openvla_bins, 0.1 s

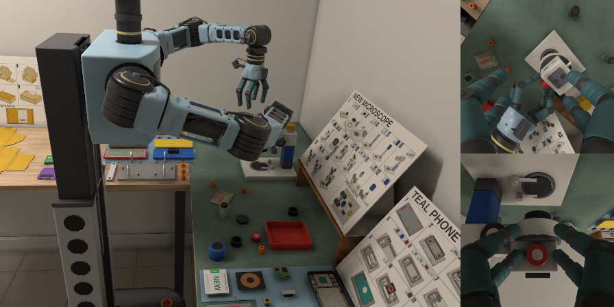R 126 -50 1366, -10 30 95, -99 2 -11, 38, tips 19 -27 131, 19 27 131, -19 27 131, -19 -27 131. L 75 -185 1336, -6 89 46, 61 -33 72, 68, tips 19 43 131, 19 -42 131, -19 -42 131, -19 42 131. Base. Camera 1530, 7 -89 -46

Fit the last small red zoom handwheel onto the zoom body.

129 125 118 128 128 128 86 128 128 128 128 128 128 128 128 128 128 128 128 128 128 128 128 128 128 108 128 126 128 128 130 128 128 130 128 128 126 128 128 128 128
